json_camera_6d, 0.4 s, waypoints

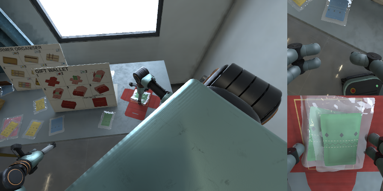R -12 5 864, 0 50 87, 25 -84 48, 98, tips 0 -58 146, 12 58 148, -12 57 147. L -468 249 565, -29 -2 96, 86 -44 26, 40, tips 0 29 130, 12 -28 131, -12 -28 131. Base. Camera 1548, 0 -50 -87
{"right": {"position": [-0.012, 0.005, 0.864], "rotation": [-0.969, -0.214, 0.124, 0.247, -0.841, 0.481], "gripper": 0.098, "thumb": [0.000, -0.058, 0.146], "index": [0.012, 0.058, 0.148], "middle": [-0.012, 0.057, 0.147]}, "left": {"position": [-0.468, 0.249, 0.565], "rotation": [-0.414, -0.899, -0.144, 0.861, -0.438, 0.258], "gripper": 0.040, "thumb": [0.000, 0.029, 0.130], "index": [0.012, -0.028, 0.131], "middle": [-0.012, -0.028, 0.131]}, "base": [0.000, 0.000, 0.000]}

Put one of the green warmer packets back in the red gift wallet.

{"right": {"position": [-0.012, 0.007, 0.862], "rotation": [-0.969, -0.214, 0.124, 0.247, -0.841, 0.480], "gripper": 0.068, "thumb": [0.000, -0.042, 0.146], "index": [0.012, 0.044, 0.148], "middle": [-0.012, 0.043, 0.148]}, "left": {"position": [-0.468, 0.249, 0.565], "rotation": [-0.414, -0.899, -0.145, 0.861, -0.438, 0.258], "gripper": 0.040, "thumb": [0.000, 0.029, 0.130], "index": [0.012, -0.028, 0.131], "middle": [-0.012, -0.028, 0.131]}, "base": [0.000, 0.000, 0.000]}
